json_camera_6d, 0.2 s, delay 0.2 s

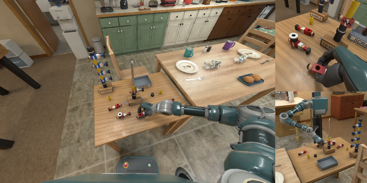R 27 167 663, -33 74 58, -53 -66 54, 18, tips 15 30 125, 24 63 125, 6 63 126, -10 43 56, -22 42 51. Base. Head 0 51. Camera 653, 0 -62 -78
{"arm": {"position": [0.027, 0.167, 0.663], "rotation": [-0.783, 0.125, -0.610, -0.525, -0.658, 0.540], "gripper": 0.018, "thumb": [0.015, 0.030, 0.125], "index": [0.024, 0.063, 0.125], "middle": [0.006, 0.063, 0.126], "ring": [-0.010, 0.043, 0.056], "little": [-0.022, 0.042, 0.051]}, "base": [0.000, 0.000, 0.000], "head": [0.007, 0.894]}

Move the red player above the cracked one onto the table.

{"arm": {"position": [0.027, 0.173, 0.671], "rotation": [-0.784, 0.126, -0.608, -0.524, -0.660, 0.539], "gripper": 0.004, "thumb": [0.016, 0.044, 0.121], "index": [0.023, 0.057, 0.124], "middle": [0.006, 0.056, 0.123], "ring": [-0.011, 0.042, 0.056], "little": [-0.021, 0.041, 0.051]}, "base": [0.000, 0.000, 0.000], "head": [0.006, 0.894]}
